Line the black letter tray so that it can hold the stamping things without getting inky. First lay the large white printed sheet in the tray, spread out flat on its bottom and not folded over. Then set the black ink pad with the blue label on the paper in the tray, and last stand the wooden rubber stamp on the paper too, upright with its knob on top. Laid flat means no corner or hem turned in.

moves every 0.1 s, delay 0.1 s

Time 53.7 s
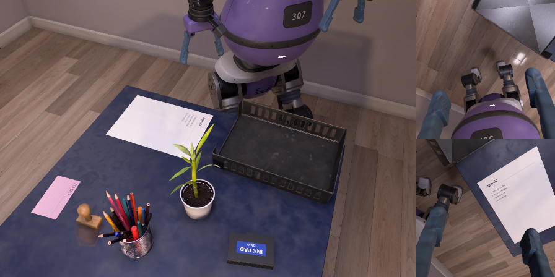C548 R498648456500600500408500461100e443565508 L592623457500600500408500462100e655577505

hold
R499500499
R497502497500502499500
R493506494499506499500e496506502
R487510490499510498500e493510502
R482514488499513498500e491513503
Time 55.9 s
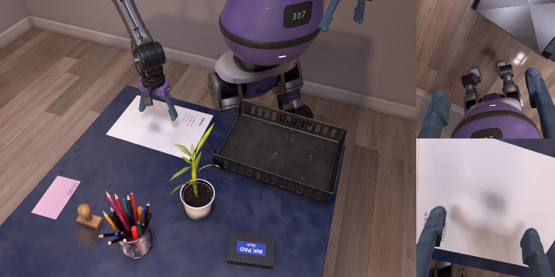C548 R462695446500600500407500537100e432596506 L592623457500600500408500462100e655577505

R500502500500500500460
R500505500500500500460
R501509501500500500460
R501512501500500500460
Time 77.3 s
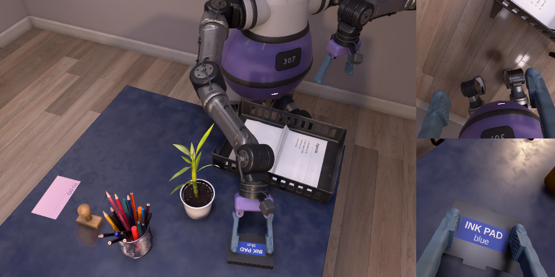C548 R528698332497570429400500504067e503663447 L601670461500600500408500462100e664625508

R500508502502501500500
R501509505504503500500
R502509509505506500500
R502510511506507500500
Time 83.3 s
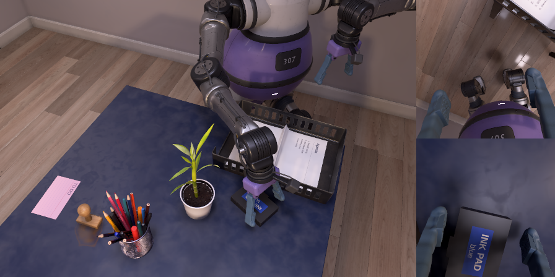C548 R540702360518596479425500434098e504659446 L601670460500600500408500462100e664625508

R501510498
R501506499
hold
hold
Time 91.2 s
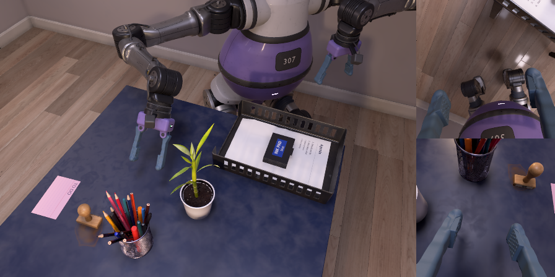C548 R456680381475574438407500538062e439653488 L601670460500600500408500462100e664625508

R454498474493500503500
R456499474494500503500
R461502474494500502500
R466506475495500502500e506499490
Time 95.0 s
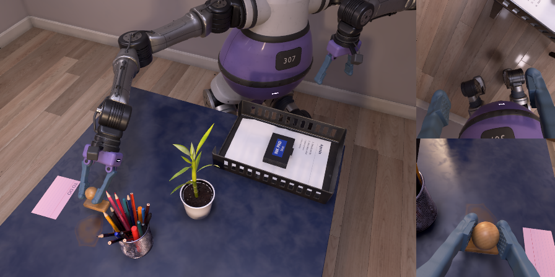C548 R429684360471564429407500538023e444655480 L601670460500600500408500462100e665624508

hold
hold
R501495503
R504489507
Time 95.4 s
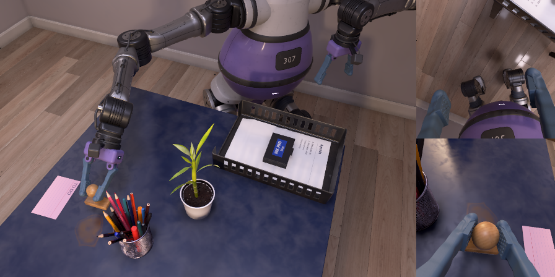C548 R430683361471564429407500538023e444654480 L601670460500600500408500462100e665624508

R510485512500498500500
R517484515500495500500
R526485520500491500500
R535487523500488500500
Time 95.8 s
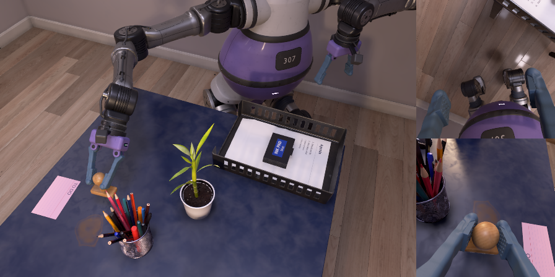C548 R437676367476564427405500531023e440653487 L601670460500600500408500462100e665624508

R542492525501485500500
R546497524501483500500e490501519
R548499524500483500500e492502517
R549499525500482499500e492501515
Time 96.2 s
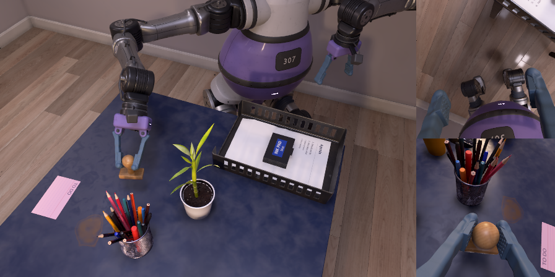C548 R457674378493564423400499508023e435653495 L601670460500600500408500462100e664625508

R549498525501482499500e494500513
R549499525501482500500e495500510
R549499525500482500500e496500508
R549499526500482499500e497500506
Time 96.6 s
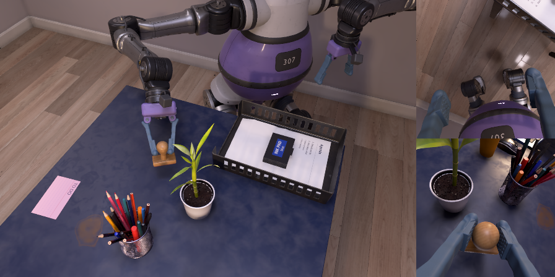C548 R479673389514564424402499481023e433653500 L601670460500600500408500462100e664625508

R548498526501482499500e498500503
R548499525501482500500e500500499
R549499525500482500500e501500497
R549499526500482500500e502500495
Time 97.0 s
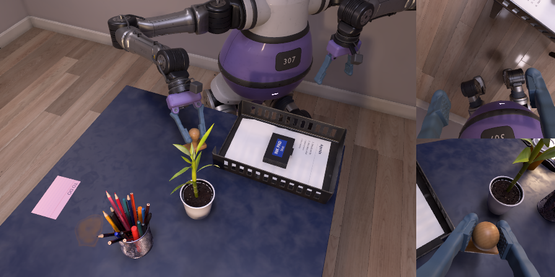C548 R500673401533564431410499456023e433653501 L601670460500600500408500462100e664625508

R548498526501482500500e503500492
R548498526501483499500e504500489
R548499526500483499500
R545501525500483500500
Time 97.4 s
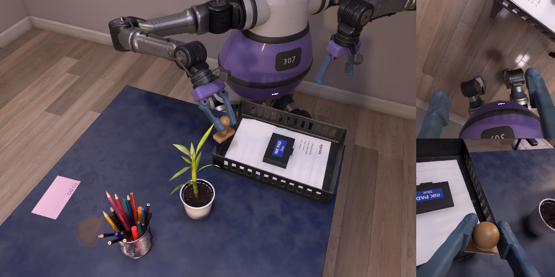C548 R521672412550564442425500434023e435653496 L601670460500600500408500462100e664625508

R539506521500485500500
R531513517500488500500
R521522512500492500500
R512528507500496500500
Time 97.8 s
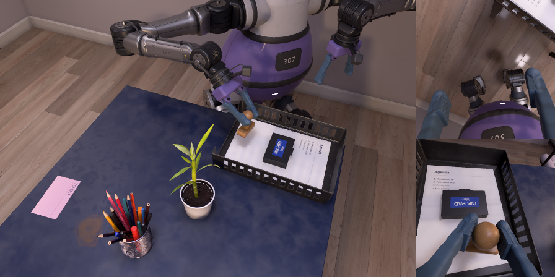C548 R535678420560564452438499422023e437653491 L601670460500600500408500462100e664625508

R505530503500498500500
R501529501
R500524501
R500517500
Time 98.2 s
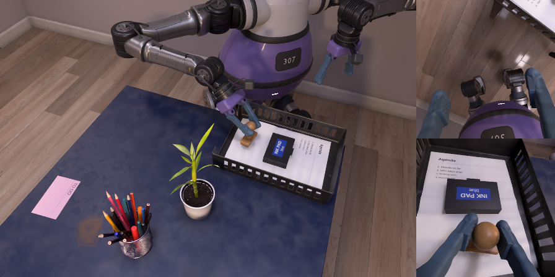C548 R537690420561564453439499420023e437654491 L601670460500600500408500462100e664625508

R499511500
R499506500500500500533
hold
hold
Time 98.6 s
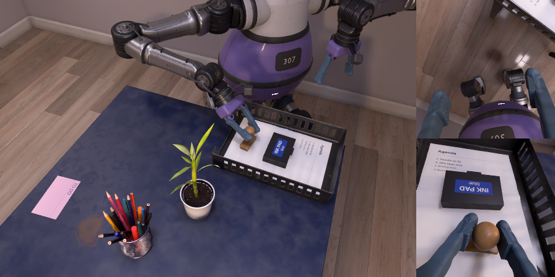C548 R537693420561564453439499420039e437654492 L601670460500600500408500462100e664625508

hold
hold
hold
R498495501
R496490504
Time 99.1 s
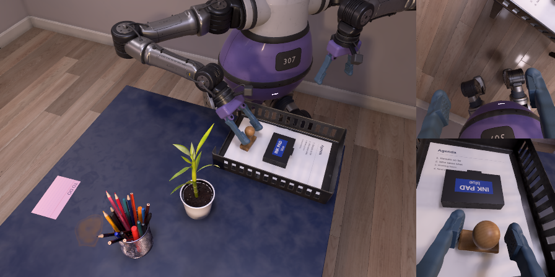C548 R537693421561564453439499420056e437654492 L601670460500600500408500462100e664625508

R492482507
R488475509500500500540
R484468511500500500540
R483464513500500500540e491500519
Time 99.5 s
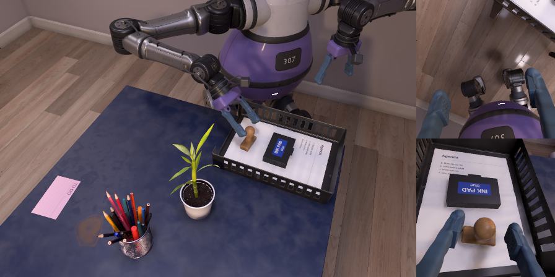C548 R532684424560564453439499421056e434653499 L601670460500600500408500462100e664625508

R483462513501500500540e492502518
R483464512501500500525e494502515
R487472510e496501511
R492482507e497501506
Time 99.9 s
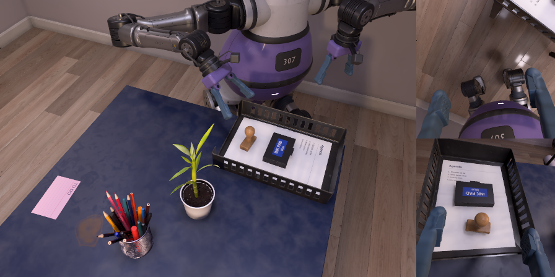C548 R525668430560564453439499421100e432653505 L601670460500600500408500462100e664625508

R496491503e498501503
Re500501501
hold
hold
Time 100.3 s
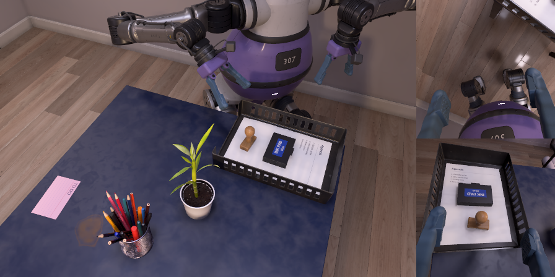C548 R523664431560565453439500421100e432653506 L601670460500600500408500462100e664625508

hold
hold
hold
hold
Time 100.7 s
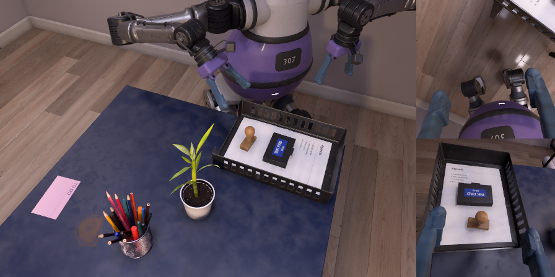C548 R523664431560565453439500421100e432653506 L601670460500600500408500462100e664625508

hold
hold
hold
hold
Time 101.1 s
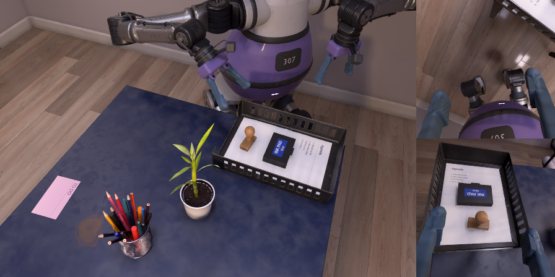C548 R523664431560565453439500421100e432653506 L601670460500600500408500462100e664625508

done
